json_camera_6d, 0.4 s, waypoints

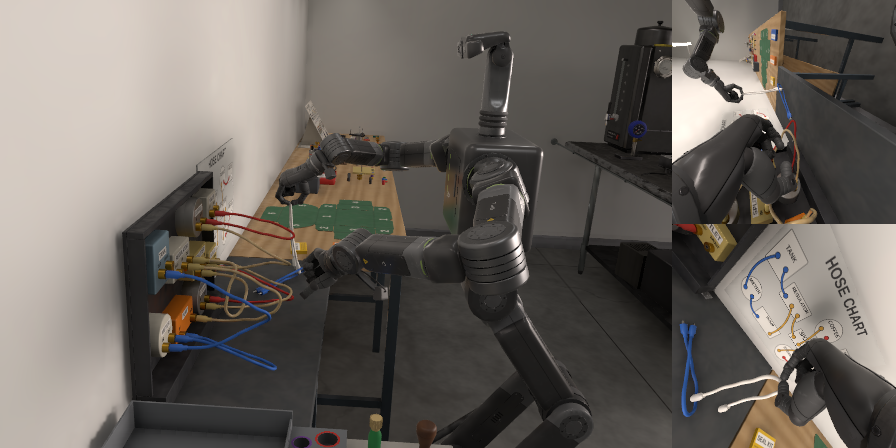R -139 -55 1792, -19 82 54, -98 -11 -18, 0, tips 17 37 107, 19 51 108, 7 45 63, -10 42 57, -22 42 51. L -71 150 1338, -73 59 34, -21 28 -94, 10, tips 17 -29 106, 18 -65 108, 7 -44 74, -10 -40 66, -21 -39 60. Base. Camera 1513, 4 -95 -29
{"right": {"position": [-0.139, -0.055, 1.792], "rotation": [0.089, 0.563, -0.822, -0.977, -0.110, -0.181], "gripper": 0.000, "thumb": [0.017, 0.037, 0.107], "index": [0.019, 0.051, 0.108], "middle": [0.007, 0.045, 0.063], "ring": [-0.010, 0.042, 0.057], "little": [-0.022, 0.042, 0.051]}, "left": {"position": [-0.071, 0.150, 1.338], "rotation": [0.650, 0.756, 0.081, -0.212, 0.282, -0.936], "gripper": 0.010, "thumb": [0.017, -0.029, 0.106], "index": [0.018, -0.065, 0.108], "middle": [0.007, -0.044, 0.074], "ring": [-0.010, -0.040, 0.066], "little": [-0.021, -0.039, 0.060]}, "base": [0.000, 0.000, 0.000]}

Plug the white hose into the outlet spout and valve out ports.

{"right": {"position": [-0.120, -0.078, 1.788], "rotation": [0.094, 0.556, -0.826, -0.977, -0.107, -0.183], "gripper": 0.000, "thumb": [0.019, 0.047, 0.102], "index": [0.021, 0.042, 0.103], "middle": [0.007, 0.044, 0.063], "ring": [-0.010, 0.043, 0.056], "little": [-0.022, 0.042, 0.050]}, "left": {"position": [-0.071, 0.149, 1.338], "rotation": [0.650, 0.755, 0.081, -0.212, 0.283, -0.936], "gripper": 0.010, "thumb": [0.017, -0.029, 0.106], "index": [0.017, -0.064, 0.108], "middle": [0.007, -0.044, 0.074], "ring": [-0.010, -0.040, 0.066], "little": [-0.020, -0.039, 0.060]}, "base": [0.000, 0.000, 0.000]}
